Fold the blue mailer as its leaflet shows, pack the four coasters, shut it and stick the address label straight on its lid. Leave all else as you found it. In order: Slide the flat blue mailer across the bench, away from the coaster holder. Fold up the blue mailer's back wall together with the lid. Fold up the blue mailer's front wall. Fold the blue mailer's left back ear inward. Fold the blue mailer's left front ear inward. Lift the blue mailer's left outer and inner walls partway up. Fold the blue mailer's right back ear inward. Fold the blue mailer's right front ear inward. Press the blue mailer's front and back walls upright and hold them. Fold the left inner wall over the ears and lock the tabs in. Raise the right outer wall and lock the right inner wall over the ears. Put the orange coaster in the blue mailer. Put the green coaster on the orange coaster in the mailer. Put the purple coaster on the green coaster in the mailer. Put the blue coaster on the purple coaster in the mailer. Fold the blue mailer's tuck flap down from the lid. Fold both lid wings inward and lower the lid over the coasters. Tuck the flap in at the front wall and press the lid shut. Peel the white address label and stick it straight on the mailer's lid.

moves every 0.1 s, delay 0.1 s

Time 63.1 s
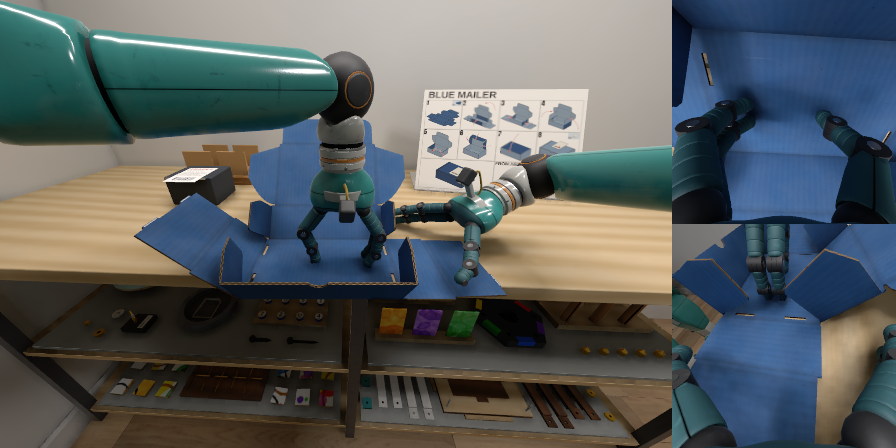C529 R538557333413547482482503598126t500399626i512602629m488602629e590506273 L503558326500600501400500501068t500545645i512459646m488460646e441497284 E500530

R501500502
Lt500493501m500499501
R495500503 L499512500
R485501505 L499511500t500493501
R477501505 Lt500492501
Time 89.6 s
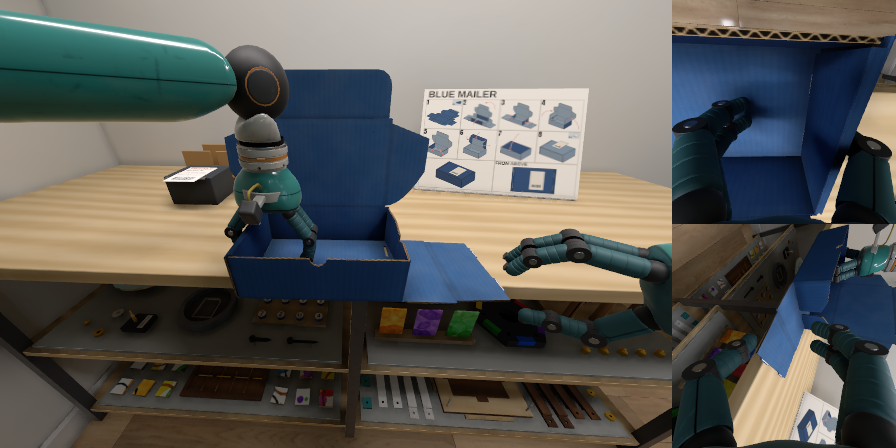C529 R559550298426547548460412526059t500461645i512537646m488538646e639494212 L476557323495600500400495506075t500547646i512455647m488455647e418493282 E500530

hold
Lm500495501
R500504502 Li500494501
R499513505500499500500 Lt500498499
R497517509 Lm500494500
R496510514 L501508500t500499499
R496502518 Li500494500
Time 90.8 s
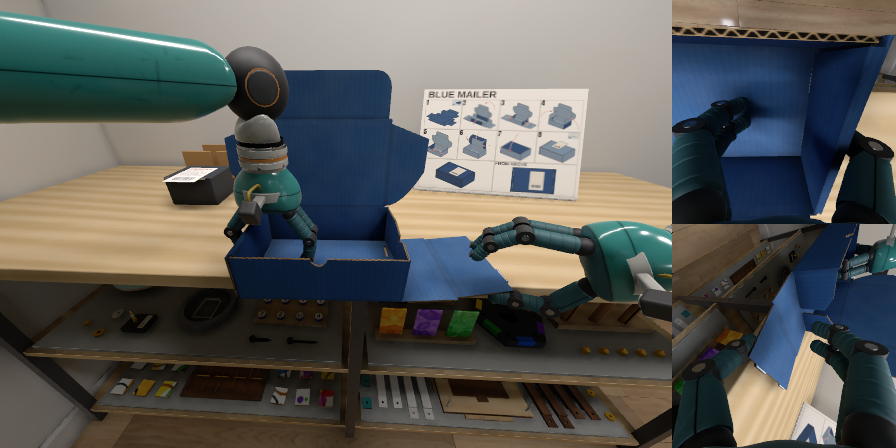C530 R553546308428560535446420526060t500461646i512537646m488538646e636488229 L476558324495600501400495505077t500547645i512452646m488452646e418493282 E500530

R482468501492487482500e492465537 Lt500499501i500495501
R478469502493486481500 Lm500497501
R474472501494486481500 Li500498501
R470474501495487482500 Li500498501
R468478501496489482500 Lt500495500i500504501m500504501
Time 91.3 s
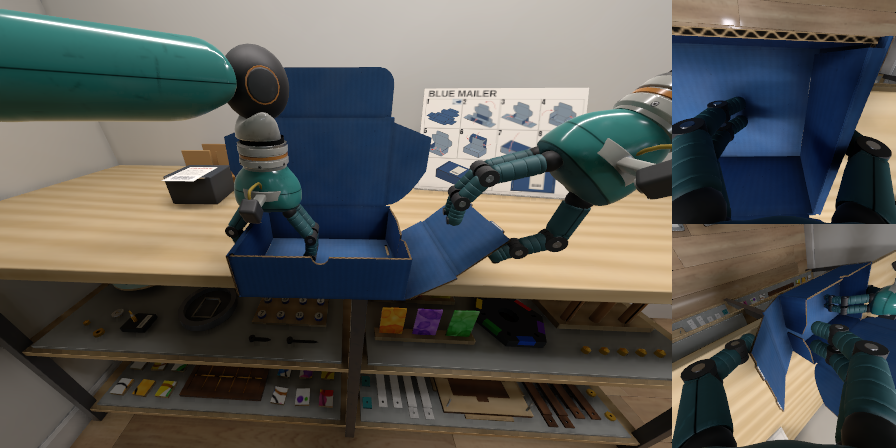C530 R540532308447584511417446517061t500460646i512537646m488538646e628475250 L476557324495600501400495505079t500546646i512451646m488451646e418493282 E500530

R466482501497491481500 Lt500489499i500510500m500510500
R465486501497494481500t500502500 Lt500482498i500515500m500515500
R463489501497497482500 Li500515500m500515500
R462492502498499485500 Lt500484498i500513500m500513500
R463496502499500489500e455490530 Lt500488499i500508500m500507500
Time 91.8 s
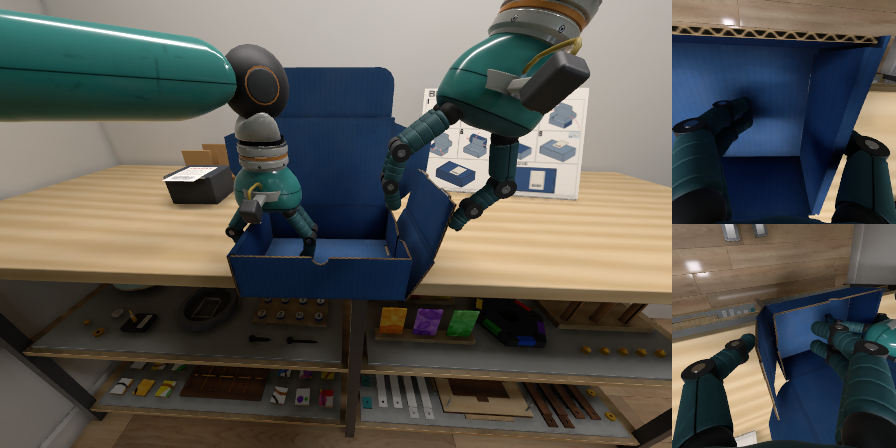C530 R522525308476597503404475513061t500460646i512537646m488538646e606470274 L476557324495600501400495505067t500543646i512459646m488459646e418493282 E500530

R469498501499500494500 Lt500493499i500503500m500502500
R483499501500500497500t500502499 Lt500496500i500500501m500500501
Lt500498500i500498501m500498501
Rt500503499 Lt500498500i500497501m500497501
R507500500500500503500 Lt500499500i500496501
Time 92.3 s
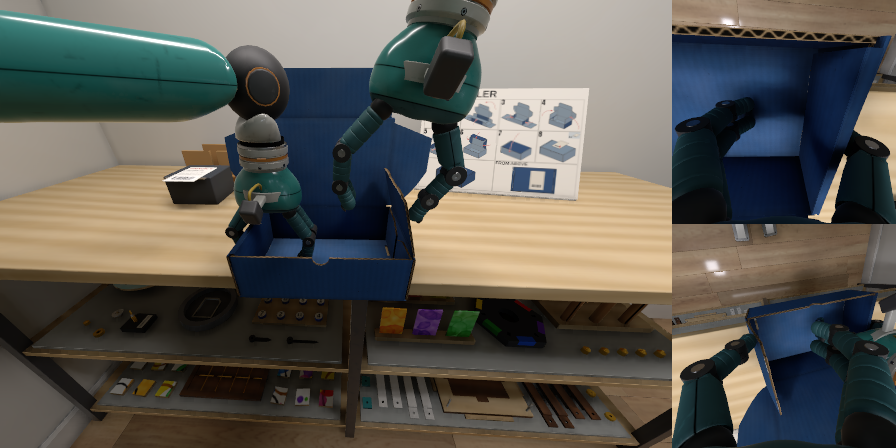C530 R516525309480598503403479513060t500461645i512537646m488538646e596469280 L476557324495600501400495505067t500544646i512460646m488460646e418493282 E500530

R522501500500500507500 Lt500499500m500496501
R537500499501500510500t500502500 Li500495501
R543498499501500511500 Lt500500499m500495501
R542493499501500512500t500500501
R539488500501500512500
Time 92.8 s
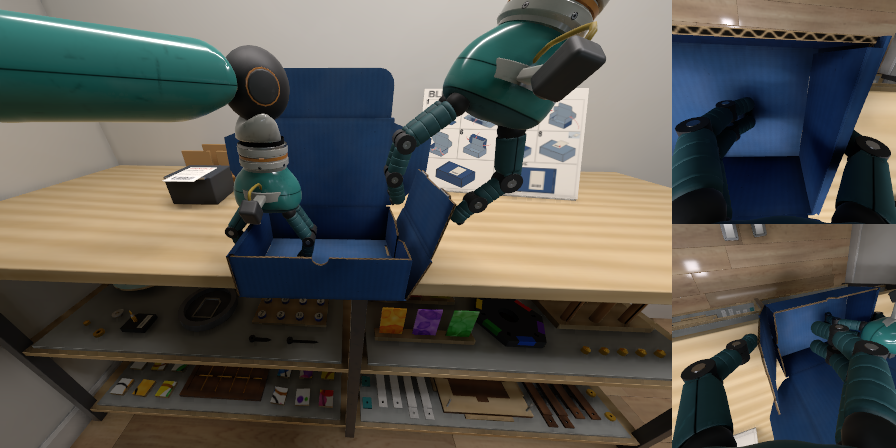C530 R535523308461592505409461512059t500462645i512537646m488538646e617470265 L476557324495600501400495505068t500545645i512460646m488460646e418493282 E500530

R532487500501500510500t500499500 Lt500500501
R517492500t500499500 Lt500500501
hold
Lt500496500i500498501m500498501
Lt500501500i500495501m500495501
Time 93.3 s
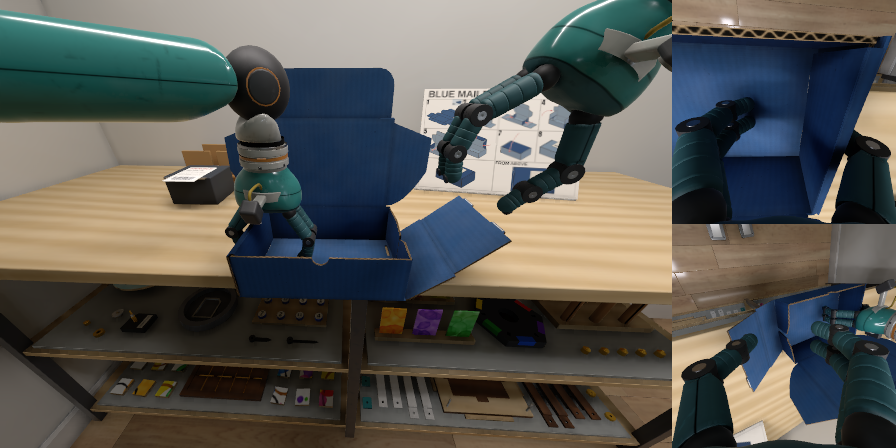C530 R541520307455589506411455512060t500461645i512537646m488538646e624469256 L476557324495600501400495505068t500545646i512460646m488460646e418493282 E500530

Lt500496500i500498501m500498501
hold
R500502501
hold
R501501500
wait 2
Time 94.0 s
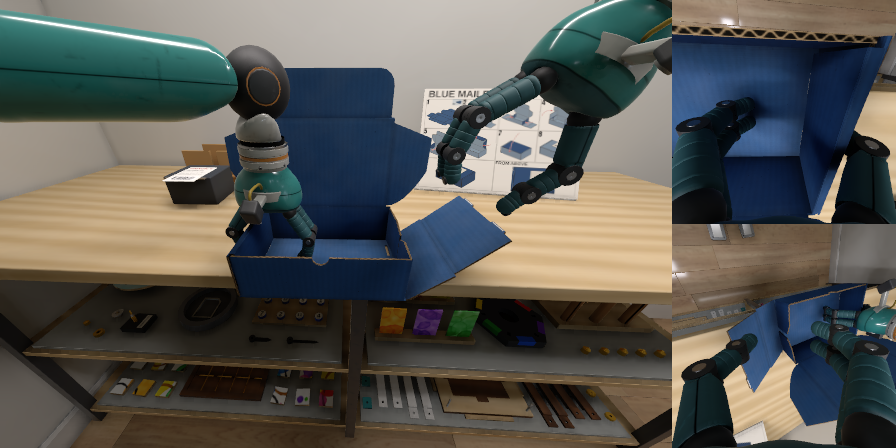C530 R541520307456589506411455512060t500461645i512537646m488538646e624469256 L476557324495600501400495505067t500544646i512460646m488460646e418493282 E500530

R515509504500498504500t500502500i500498500m500498500
R529517507501497508500t500511500i500489500m500489500e515506479
R537521508501497509500t500504500i500497500m500497500e516507476
R536520509501496509500t500512498i500491499m500491499e512509480
R535520509500496509500t500505500i500495500m500495500
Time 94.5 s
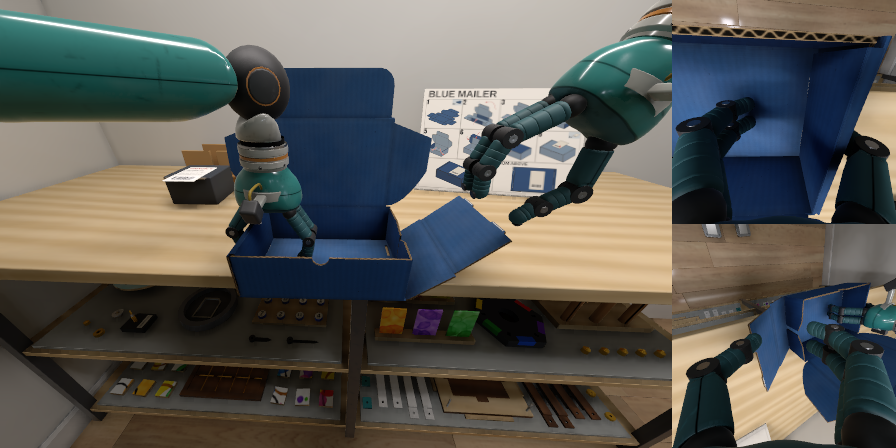C530 R553527310446584505416446507048t500468646i512532647m488532646e630473247 L476557324495600501400495505067t500544646i512460646m488460646e418493282 E500530

R534522507500497508500
R530526504501498503500i500499500m500500501
R522530501t500510497i500492498m500493498
R506531501500499505500t500501500i500499500m500498500
R490528501500500512500t500499500
